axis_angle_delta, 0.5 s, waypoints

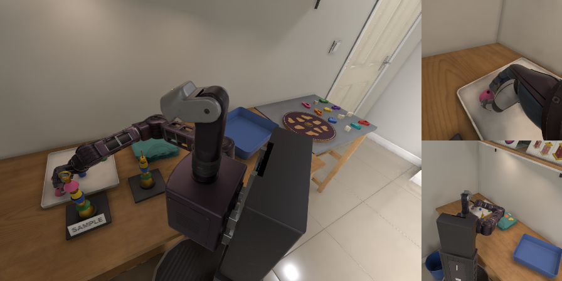R 572 117 30, 5 52 -85, 100 -10 0, 18, tips 13 18 104, 13 60 105, 5 37 62, -8 34 56, -18 33 50. Base. Camera -62 280 656, 28 -72 -63, -90 -43 10

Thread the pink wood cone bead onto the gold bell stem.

position: 0.0 0.0 -0.2; rotation: 0.73 0.65 0.21 0.4; gripper: 0.9; thumb: 0.0 0.7 0.0; index: 0.0 -0.5 0.0; middle: 0.0 0.0 0.0; ring: -0.1 0.0 0.0; little: 0.0 0.0 0.0
base: 0.1 0.0 0.0
